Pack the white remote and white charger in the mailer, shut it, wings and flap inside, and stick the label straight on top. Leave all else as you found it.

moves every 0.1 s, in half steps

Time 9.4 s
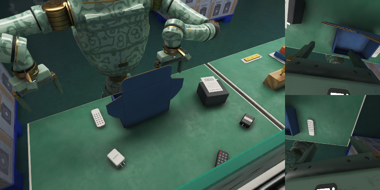C547 R410623358500600500433500426110e347581392 L529639412501600500410501456110e580607458

hold
hold
R521514493500498500467 L519490492492516503460e512502516
R545528481 L538478483481530506460e518510534
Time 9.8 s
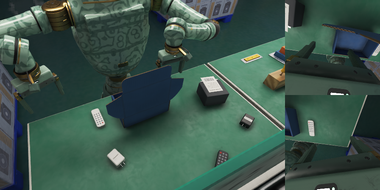C547 R413626357500600500434500425110e348581391 L531638411499600496407498463090e580607459

R570542468 L549472478477538509460e515526544
R587552460 L549470476475540509479e505538543
R596562455500500500500 L546474473473540509500e495546538
R598562454 L542478471473540507500e488548529
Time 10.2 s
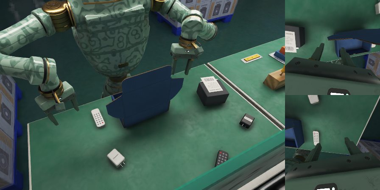C547 R429635349500600501434500425077e363587378 L540632406490598482401488488053e582614468

R598562456 L540482471475540507500e480548518
R600564456 L538482468475540507500e480542512
R600562454 L539484462473542509500e481534506
R600562454 L537488458473542509500e474534495
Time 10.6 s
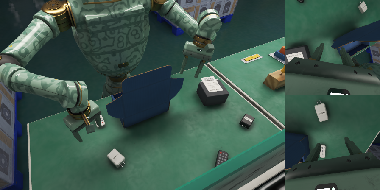C547 R452650338500600501434501425077e383594368 L550628398474591468405482525053e578622471

R601562452 L536492454473542509500e466536480
R596560455 L536496454473542507500
R577548463 L534500452473542507500e469518470
R556534473 L532502452473540507500e474508467
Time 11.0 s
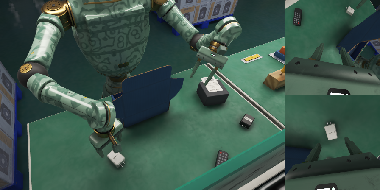C547 R470661330500600502434501425077e406600366 L558628388458582462418484555053e572628465

R530518486 L530504451473538507500
L530510451473540507500
L530512449473540507500e482480449
L530512449475538507500e488466448
